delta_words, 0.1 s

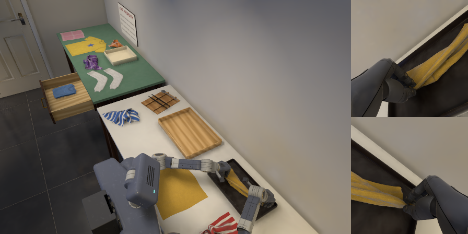R 494 1302 749, 0 100 0, 86 0 50, 0, tips 14 40 125, 22 51 126, 4 50 126, -13 47 122, -27 49 109. L 315 1312 935, 16 98 10, -85 19 -49, 0, tips 14 -38 125, 22 -50 126, 3 -49 126, -13 -47 122, -28 -49 109. Base. Camera 2159, 0 66 75, 100 0 0

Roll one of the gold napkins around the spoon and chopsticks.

R right 0t506536481i497478489m501490495r500501500l500501500 L left 2 down 11 tipnear 2 tipleft 3t502478491i497512495m501506497r500500500l500500500 B500500500
